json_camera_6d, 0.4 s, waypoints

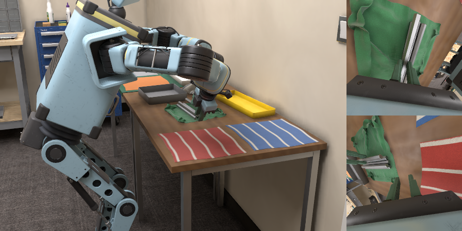R 105 0 1626, -20 63 75, 33 76 -56, 23. L 100 -58 1815, -39 91 15, -84 -28 -46, 14. Base. Camera 1381, -1 -94 -34
{"right": {"position": [0.105, 0.000, 1.626], "rotation": [0.923, -0.136, 0.361, 0.330, 0.761, -0.558], "gripper": 0.023}, "left": {"position": [0.100, -0.058, 1.815], "rotation": [0.381, 0.303, -0.873, -0.840, -0.281, -0.464], "gripper": 0.014}, "base": [0.000, 0.000, 0.000]}

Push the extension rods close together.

{"right": {"position": [0.105, -0.001, 1.626], "rotation": [0.923, -0.136, 0.361, 0.331, 0.761, -0.558], "gripper": 0.023}, "left": {"position": [0.089, -0.054, 1.813], "rotation": [0.381, 0.305, -0.873, -0.808, -0.350, -0.474], "gripper": 0.000}, "base": [0.000, 0.000, 0.000]}
